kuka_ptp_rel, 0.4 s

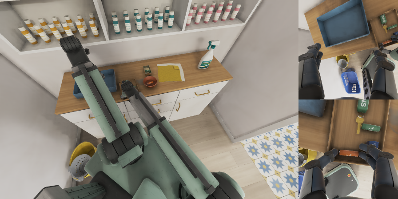R joints -64 85 167 -7 -59 93, 371 441 27, 28 34 -90, 88 -47 9, 52, tips 0 -35 146, 12 34 146, -12 34 146. L joints 64 117 8 0 -95 50, 256 595 269, 16 34 -93, 42 -87 -24, 126, tips 0 75 145, 12 -74 147, -12 -74 147. Torso joints 690. Camera 19 38 747, 46 28 -84, 52 -86 0

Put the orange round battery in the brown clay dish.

R: PTP_REL {A1 -0.12, A2 -0.03, A3 -0.3, A4 -0.06, A5 0.01, A6 0.14}
R: GRIP(43.8)
R: SET_thumb({thumb_x 0.0, thumb_y 3.4, thumb_z -1.6})
R: SET_index({index_x 0.0, index_y -2.1, index_z 1.1})
R: SET_middle({middle_x 0.0, middle_y -1.6, middle_z 1.1})
